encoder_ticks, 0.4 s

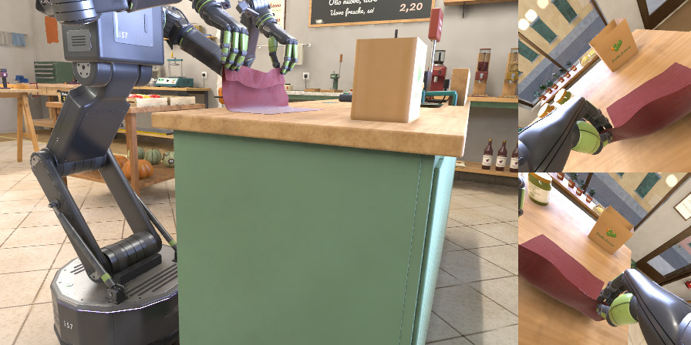R joints 77 32 -69 105 47 -92 67, 538 -100 993, 0 0 -100, 100 -5 0, 0, tips 16 40 124, 22 54 126, 4 52 125, -13 47 122, -28 49 110. L joints 52 16 -30 101 23 -104 31, 561 131 992, 1 0 -100, -100 4 -1, 0, tips 15 -39 124, 21 -54 126, 4 -53 124, -13 -48 122, -28 -50 110. Torso joints 410. Camera 1068 -929 948, -46 86 -23, 88 48 2
2923,2407,1258,3238,2582,997,2812,0,16,40,124,22,54,126,4,52,125,-13,47,122,-28,49,110,2641,2234,1707,3194,2311,864,2399,0,15,-39,124,21,-54,126,4,-53,124,-13,-48,122,-28,-50,110,410

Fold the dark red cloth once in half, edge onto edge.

2891,2384,1243,3128,2544,1081,2770,0,16,49,121,21,46,123,4,50,124,-13,47,122,-28,49,110,2647,2215,1693,3054,2295,987,2356,0,16,-50,120,20,-46,123,4,-52,124,-13,-48,122,-28,-51,110,410
